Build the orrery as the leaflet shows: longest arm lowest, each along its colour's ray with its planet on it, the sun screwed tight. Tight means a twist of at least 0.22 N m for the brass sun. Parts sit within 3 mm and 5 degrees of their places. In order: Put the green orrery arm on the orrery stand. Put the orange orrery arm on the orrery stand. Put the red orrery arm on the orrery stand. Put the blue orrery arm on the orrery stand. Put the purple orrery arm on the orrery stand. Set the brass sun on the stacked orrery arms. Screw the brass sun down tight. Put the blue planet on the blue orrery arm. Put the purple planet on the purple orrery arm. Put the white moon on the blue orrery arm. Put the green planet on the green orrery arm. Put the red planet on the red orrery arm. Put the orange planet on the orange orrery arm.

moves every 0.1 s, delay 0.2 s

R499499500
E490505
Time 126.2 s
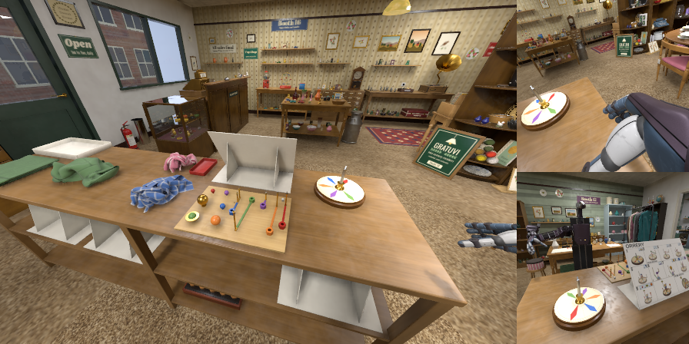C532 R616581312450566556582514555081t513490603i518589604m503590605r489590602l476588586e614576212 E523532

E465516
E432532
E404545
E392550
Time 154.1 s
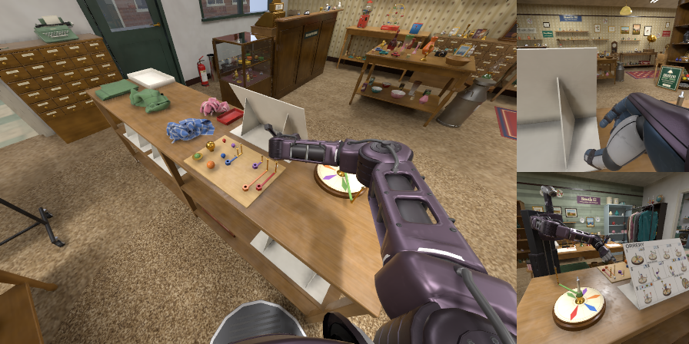C547 R529610394483571568591485539022t513516605i513563605m505536562r492534555l482533549e564564313 E490547

B496498505
B487492517
B474485534
R501497496501500500500 B463478549
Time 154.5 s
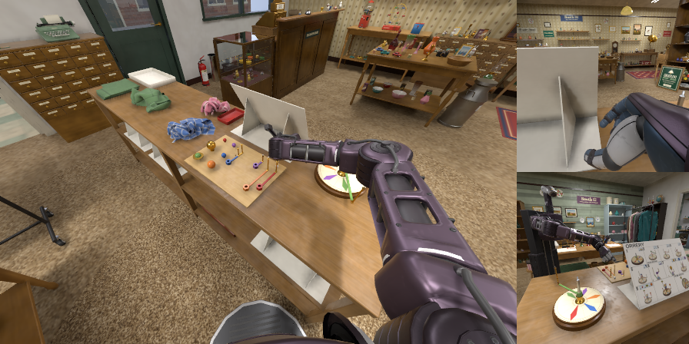C547 R529611393483572568591485539022t513516605i513563605m505536562r492534555l482533549e565564312 E490547

B454472560
B449468568
B447466572
B446466573
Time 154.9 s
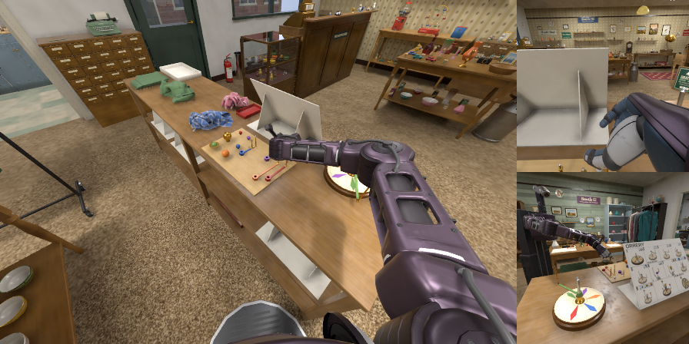C547 R529610394483571568591485539022t513516605i513563605m505536562r492534555l482533549e565564313 E490547

B450468568
B455472560
B464478547
B475485533
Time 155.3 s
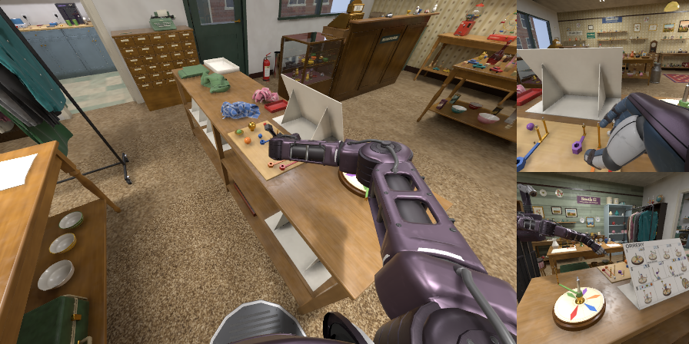C547 R529610394483571568591485539022t513516605i513563605m505536562r492534555l482533549e564565314 E490547

B488493517
hold
hold
hold
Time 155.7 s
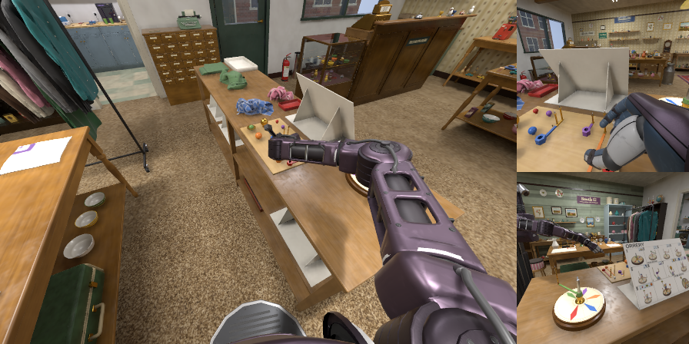C547 R528610394483571568591485539022t513516605i513563605m505536562r492534555l482533549e563564314 E490547

hold
hold
hold
hold
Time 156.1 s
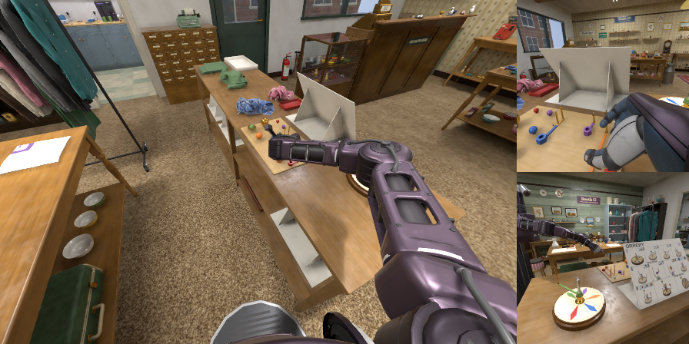C547 R529610394483571568591485539022t513516605i513563605m505536562r492534555l482533549e564564313 E490547

R499510499
R499522498
R498536498
R497543499500499500500e488522499
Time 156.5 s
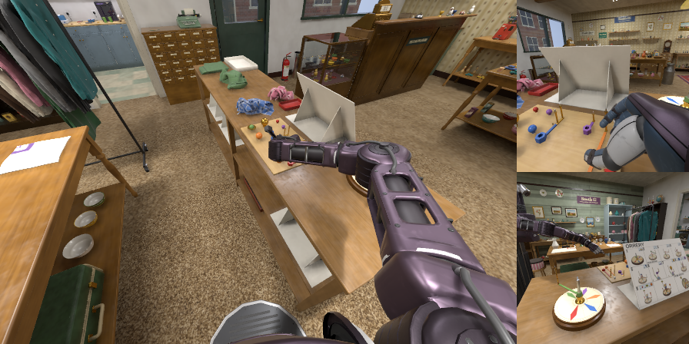C547 R529615394483571568591485539022t513516605i513563605m505536562r492534555l482533549e563567313 E490547

R498542499e487521499
R498537498e487521498
R499528498
R499519498
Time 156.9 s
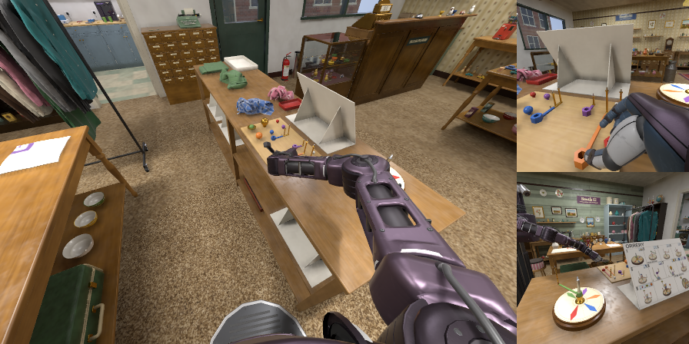C547 R528632394482571568591485540022t513516605i513563605m505536562r492534555l482533549e558576312 E490547

R499508498
R500502499
hold
hold
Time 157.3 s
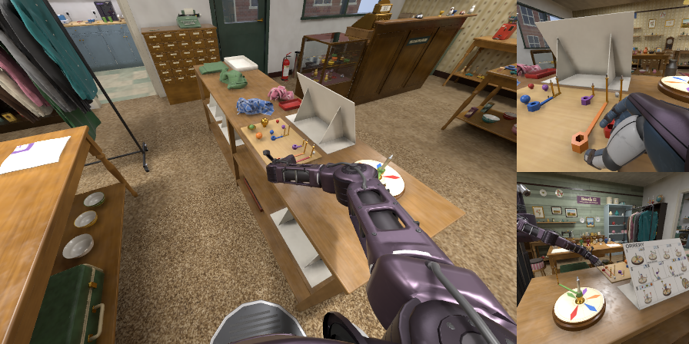C547 R528637393482571568591485540022t513516605i513563605m505536562r492534555l482533549e556579312 E490547

R495502507
R492504516e480510500
R491507517e475515499
R493508514e477513498
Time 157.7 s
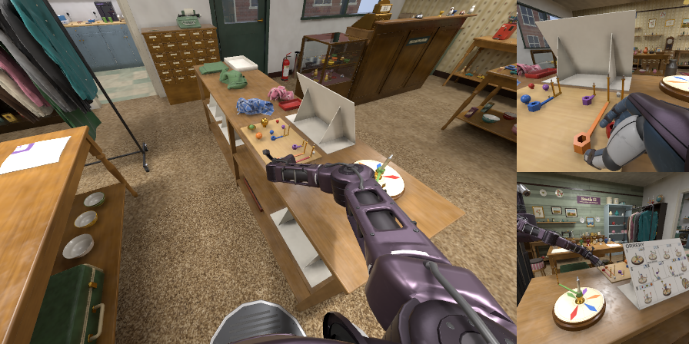C547 R527638397482571568591485540022t513516605i513563605m505536562r492534555l482533549e552581312 E490547

R495509508
R497509504
R498505501
R499501500t499500500
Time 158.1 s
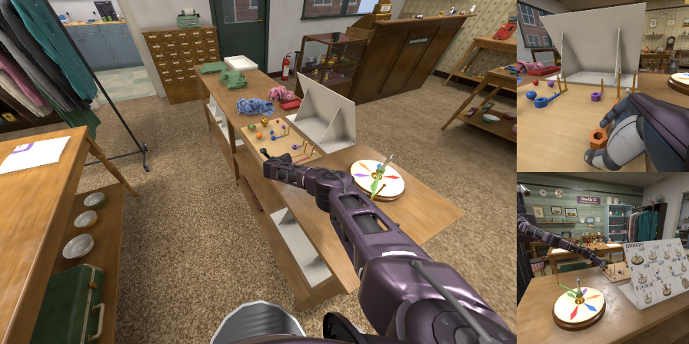C547 R525642401482571568591485540022t514516605i513563605m505536562r492534555l482533549e544586311 E490547

hold
Rt498499500
Rt498505500i500495500
hold
Ri500495500
Rt498505500i500494500
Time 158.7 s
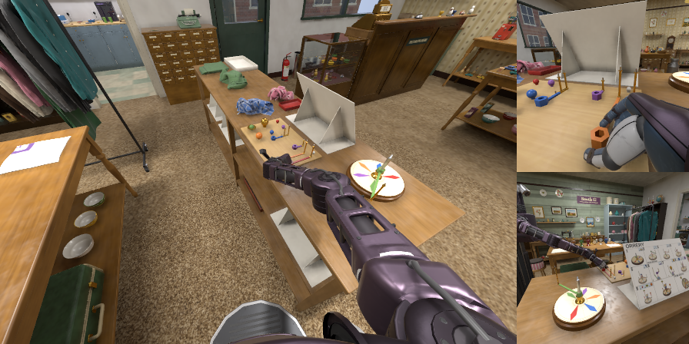C547 R525642402482571568591485540019t514518605i513561605m505536562r492534555l482533549e543586311 E490547

Rt498505500i500499500
Rt498505500
Rt498501499i500497499
Rt499512496i501485496m500500499r500500499
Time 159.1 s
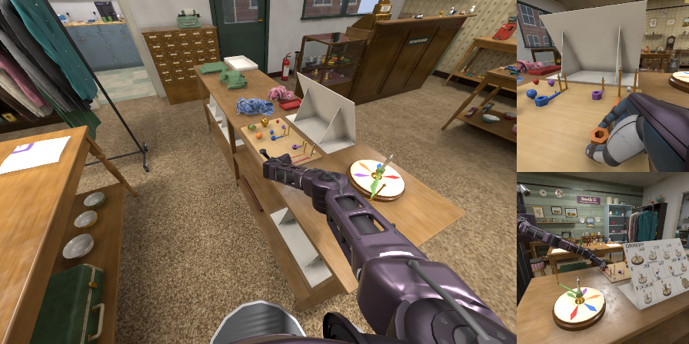C547 R525642402482571568591485540012t514523605i513559606m505536562r492534555l482533549e543586311 E490547

Rt501522491i504475491m500500497r500500498l501501498
Rt502526490i505474490r500500497
Rt501524491i503477491m500500497
Rt501520493i503479492m500500497r500500498l500500498
Rt501517494i503482494r500500498
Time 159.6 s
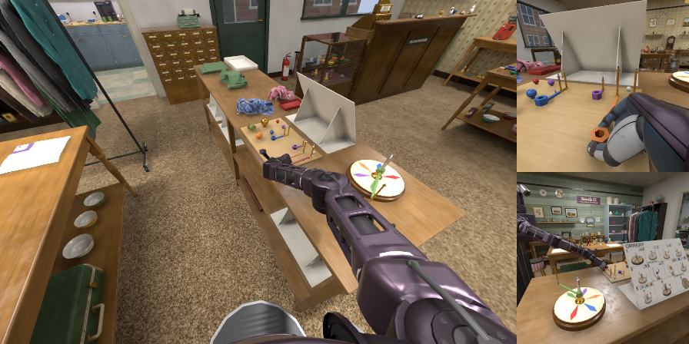C547 R525643401482571568591485540009t514524604i512555605m505536559r492534552l483534548e543586311 E490547

Rt500513496i502486496m500500497r500500498l500500498
Rr500500498l500500498
R499498499m500500497r500500498
R499494499r500500498l500501498
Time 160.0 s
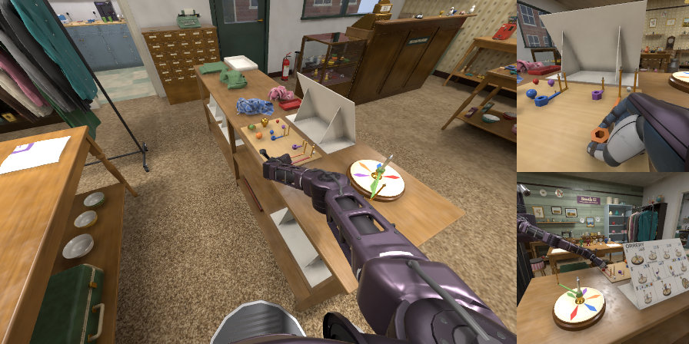C547 R525642401482571568591485540010t514524604i512556605m505536556r492534550l482533545e543586311 E490547

R499488499
R499483498500499500500m500501499r499501499
R499480497500497500500t501515495i503484495m500501499l500501499
R498480493501490500500t500518494i503481493
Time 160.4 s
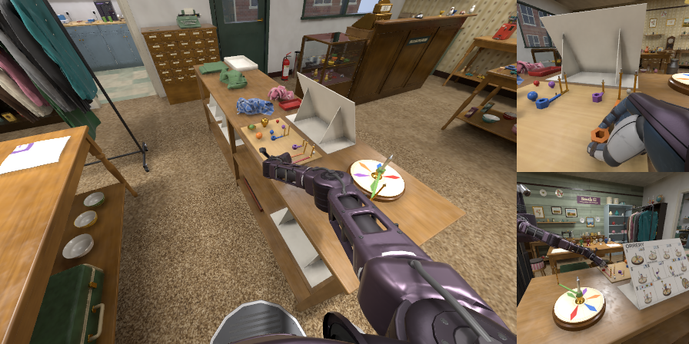C547 R524638401481571568590485540010t514524604i512556605m505537554r492534548l482534543e546584312 E490547

R497480490501482499500t501520493i504478492r500501499
R497481487501478499500t501523491i505475490e541482496
R496481487501477500500t501526489i505473488r500501499
R495481487500477500500t502529487i506471486
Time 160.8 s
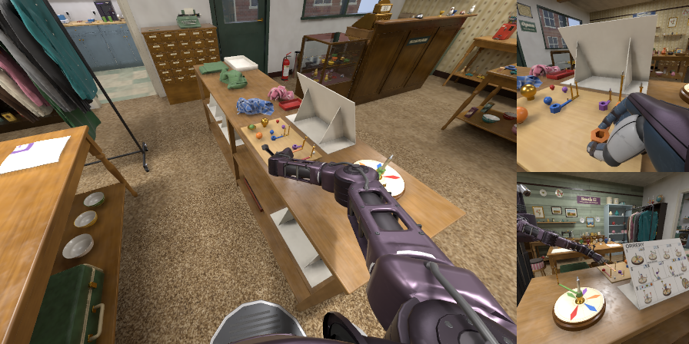C547 R523631398468571563580484558010t515524604i512556605m505537553r492535547l482535543e560578311 E490547

R495481487500477499500r500501500
R495481487501477499500t501528488
R495480487501476500500
R495481487501477500500e521481493
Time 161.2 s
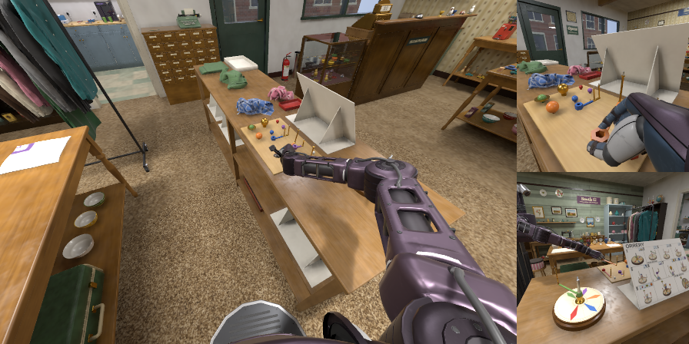C547 R521624393450571550557484580009t515525604i512556605m505537553r492536547l482535543e573572308 E490547

R494480488501476500500
R494481488501477500500
R495480488501477500500
R495480488501477500500
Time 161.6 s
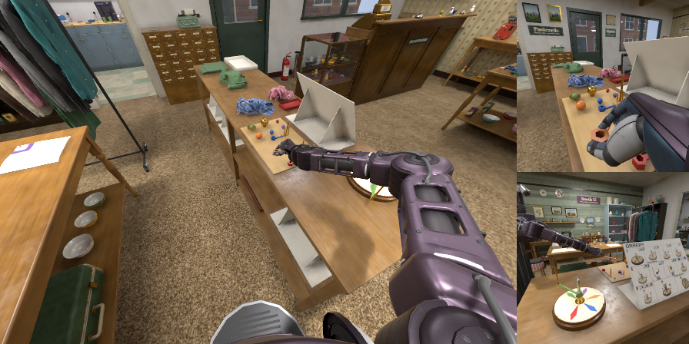C547 R518616387437570532528483594009t515525604i512556605m505537553r492536547l482535543e580564305 E490547

R494481488500477500500
R494481488500477500500
R494481489501477500500
R494481490501478500500
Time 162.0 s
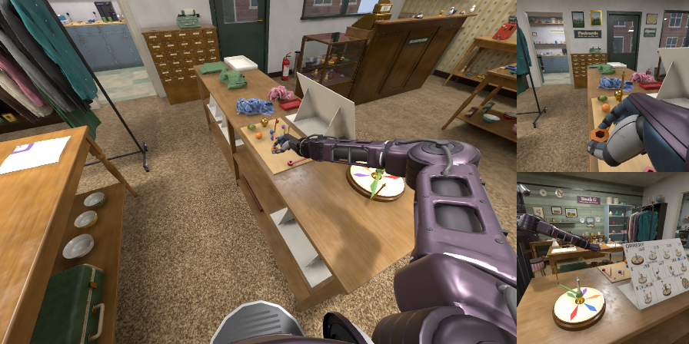C547 R515608381429570507493482598009t515525604i512556605m505537553r492536547l482535543e582555305 E490547

R495483490501481500500
R496487492500486500500
R497491494500490500500
hold
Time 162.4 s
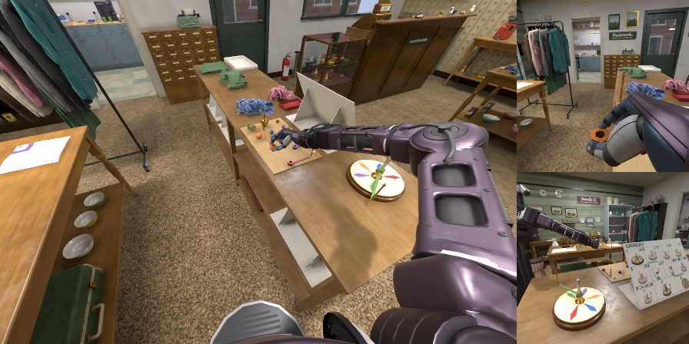C547 R514603378429570491471482594009t515525604i512556605m505537553r492536547l482535543e579549306 E490547

hold
hold
B497499500
B488497501
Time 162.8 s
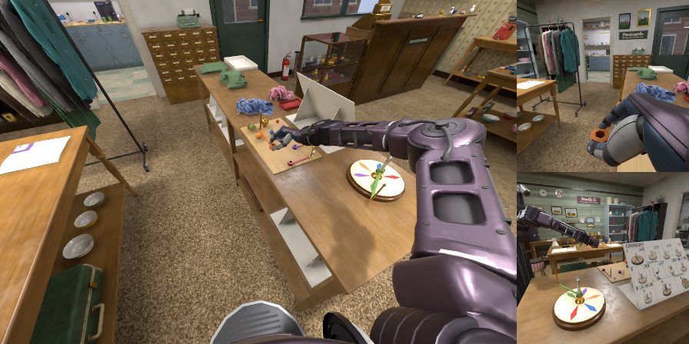C547 R514602377430570488466482592009t515525604i512556605m505537553r492536547l482535543e579548307 E490547

R500498497501499500500 B474494502
B461491503
R501496494501500500500t500528488i506470486 B450488504
B442485505
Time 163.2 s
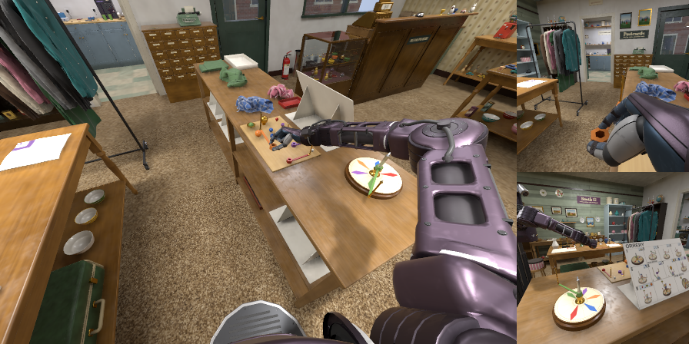C547 R514602376430570488466482592009t515525604i512556605m505537553r492536547l482535543e580548305 E490547

B439484505
B438484505
B440485505
R498499500 B445487504
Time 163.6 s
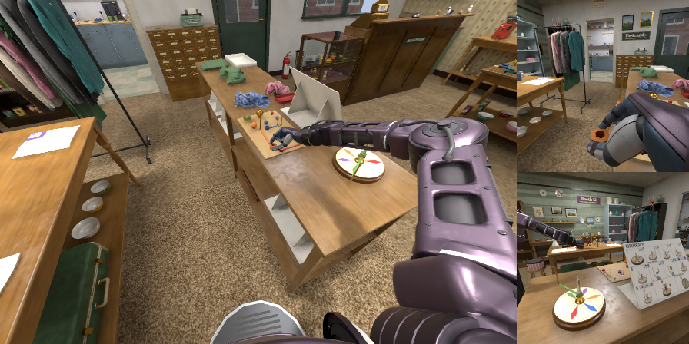C547 R514602377430570488466482592009t515525604i512556605m505537553r492536547l482535543e577548310 E490547

B455489503
B466492503
B481495502
B493497501
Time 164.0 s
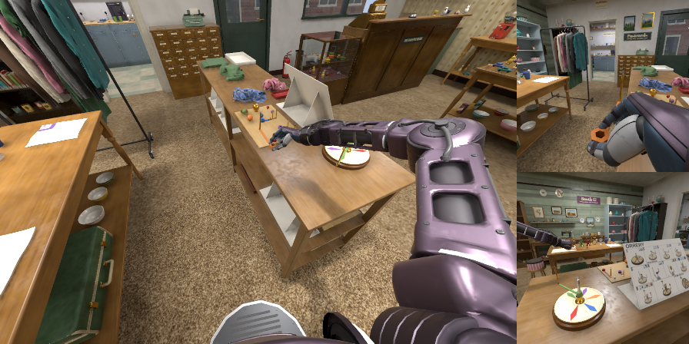C547 R513601377430570488466481592009t515525604i512556605m505537553r492536547l482535543e577549309 E490547

B501495500
B503489501
B504481501
B505474502
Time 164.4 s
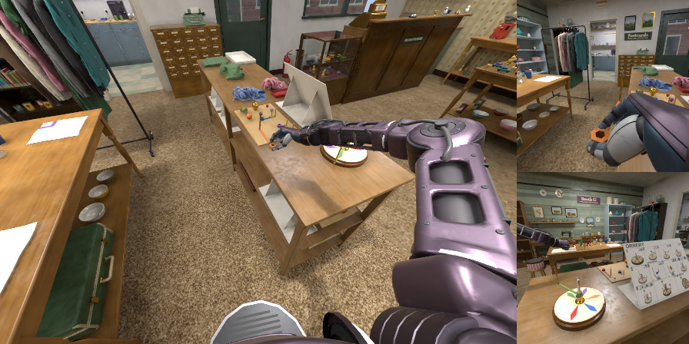C547 R514602377430570488466482592009t515525604i512556605m505537553r492536547l482535543e580548307 E490547

B506467502
B507461503
B509455503
B510450504
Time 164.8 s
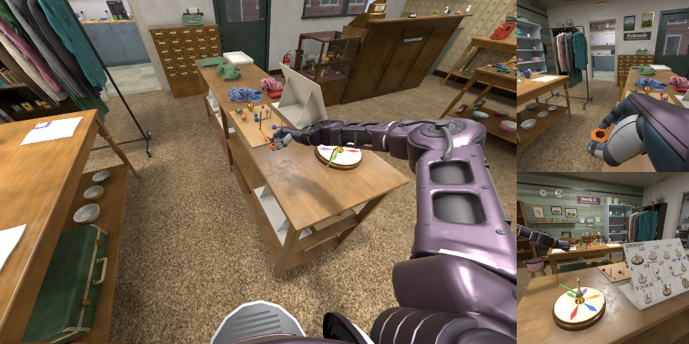C547 R514601377430570488466482592009t515525604i512556605m505537553r492536547l482535543e577549306 E490547

B510447504
B511443505
Rt499528488 B512440505
B512436505
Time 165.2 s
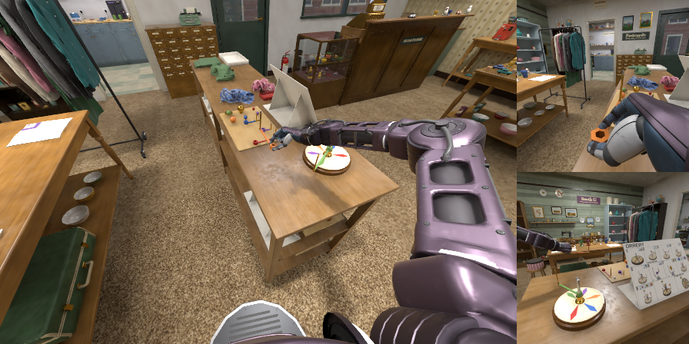C547 R514602377430570488466482592009t515525604i512556605m505537553r492536547l482535543e579549307 E490547

B512436504
B512437504
B513437505
B512438505
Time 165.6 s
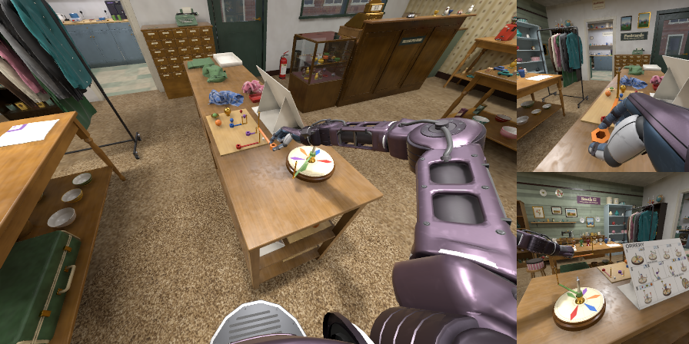C547 R514602377430570488466482592009t512525604i512556605m505537553r492536547l482535543e578549307 E490547

Rt503528488 B512440505
B511443504
B510445504
B509451503
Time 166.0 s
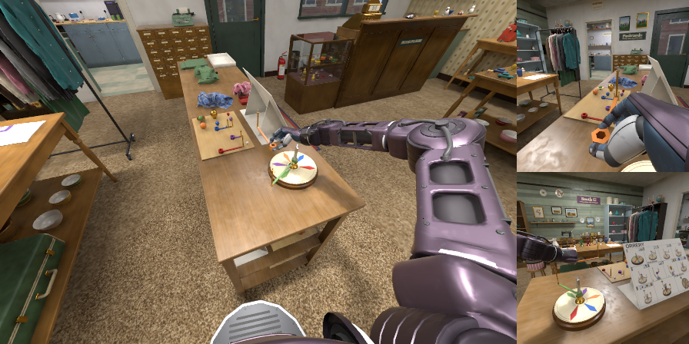C547 R513602377430570488466482592009t512525604i512556605m505537553r492536547l482535543e576548306 E490547

B509455503
B508461503
Rt504528488 B506467503
B505474502
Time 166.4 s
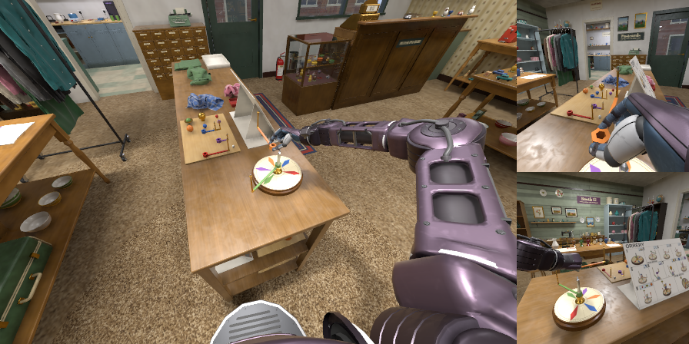C547 R513602377430570488466482592009t512525604i512556605m505537553r492536547l482535543e578548307 E490547

B504481501
B502488501
hold
hold
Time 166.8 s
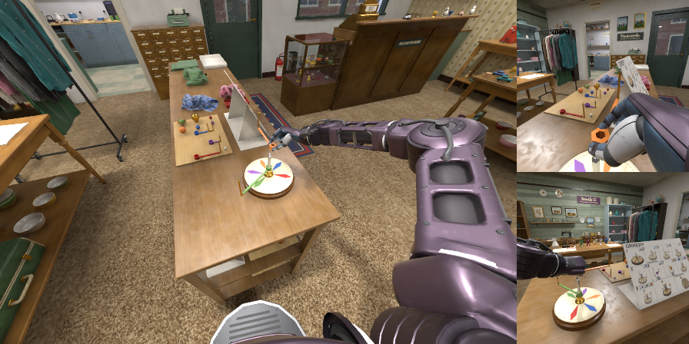C547 R513602377430570488466482592009t513525604i512556605m505537553r492536547l482535543e578548306 E490547

hold
hold
hold
R497503497501501499500
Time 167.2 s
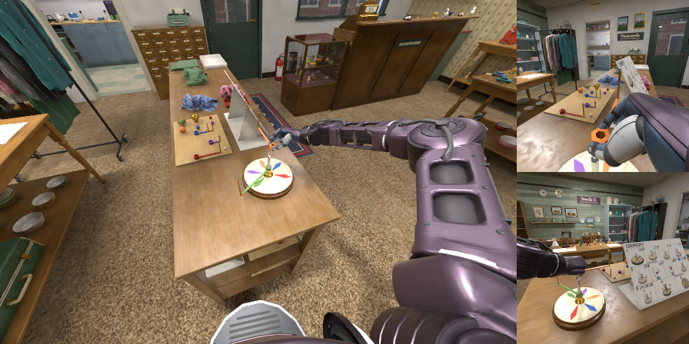C547 R513601377430570488466482592009t513525604i512556605m505537553r492536547l482535543e579548307 E490547

R493506495501502497500
R493506495501502497500
R495504497
R497506498501501499500
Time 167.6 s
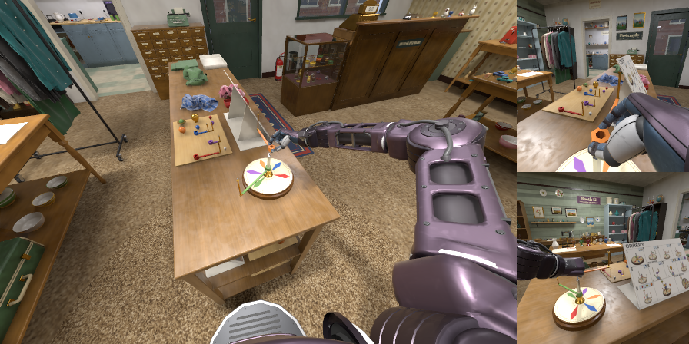C547 R512604376432572490467482593009t513525604i512556605m505537553r492536547l482535543e578548307 E490547

R498508498
R499509499
R500509499t504528488
R499510499
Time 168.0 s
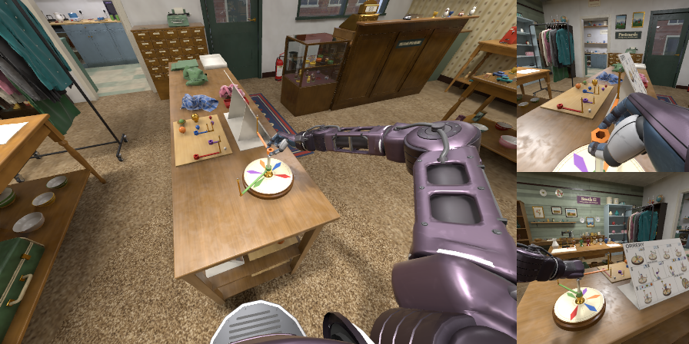C547 R511607376432573491468482593009t513525604i512556605m505537553r492536547l482535543e578551307 E490547

R499510499
R499513498
R500518498
R500523498
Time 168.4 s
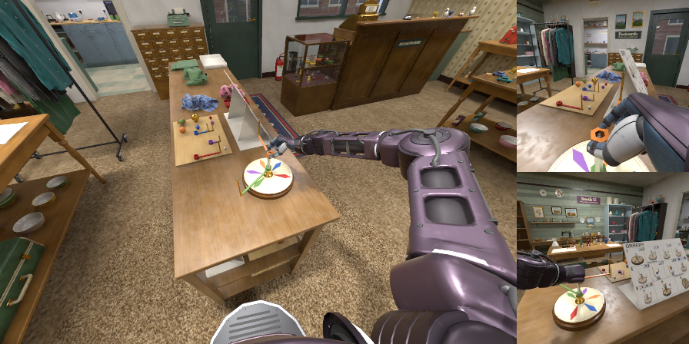C547 R511611376432573491468481593009t515525604i512556605m505537553r492536547l482535543e578555308 E490547

R501521498
R501518498
R500516498t500526488
R500513498
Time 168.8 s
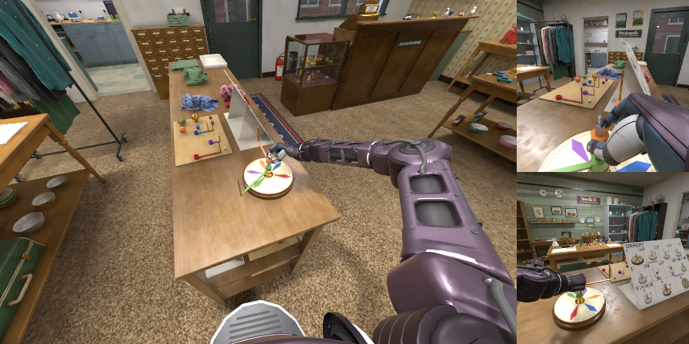C547 R511621376432573491468481593009t516525604i512556605m505537553r492536547l482535543e576561308 E490547

R501509498
R501504498
hold
hold
